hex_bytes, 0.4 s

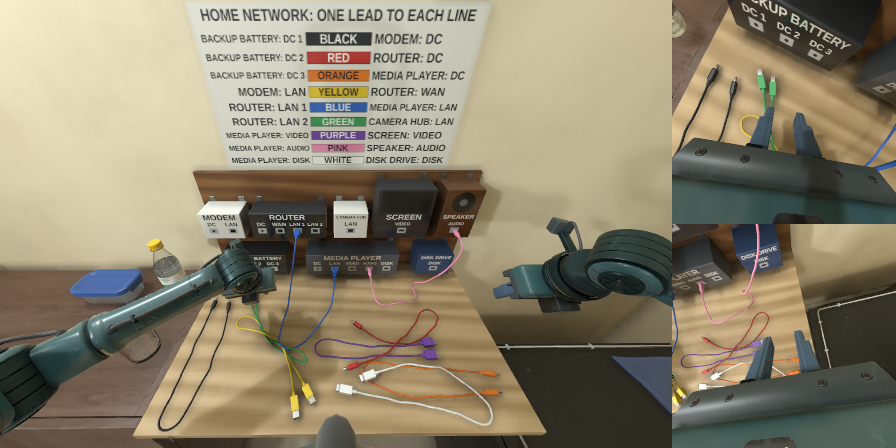R 343 372 306, 0 87 50, 100 0 0, 30. L -207 497 414, -11 87 48, 97 0 22, 28. Base. Head 0 34. Camera 589, 0 56 83, 100 0 0

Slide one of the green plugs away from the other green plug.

800800800800800800BA59446B1A1F99E80B513BED800800800800800
